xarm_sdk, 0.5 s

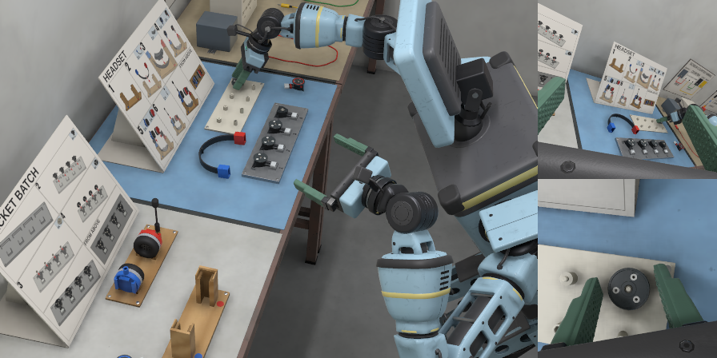R 600 -670 30, 45 0 -89, 1 -100 0, 49. L 479 149 393, 67 -74 -7, -68 -64 36, 110. Base. Camera 684 1286 1350, -7 -75 -66, -100 7 3
right.set_servo_cartesian([600.5, -670.1, 29.7, 179.7, -26.8, 0.9])
right.set_gripper_position(378)
left.set_servo_cartesian([478.6, 148.9, 393.0, 100.8, -68.3, 31.9])
left.set_gripper_position(850)
base.move(0.0, 0.0, 0.0)

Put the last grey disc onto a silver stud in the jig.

right.set_servo_cartesian([600.5, -669.6, 30.6, 179.7, -26.8, 0.9])
right.set_gripper_position(19)
left.set_servo_cartesian([478.7, 148.9, 392.9, 100.8, -68.3, 31.9])
base.move(0.0, -0.1, 0.0)
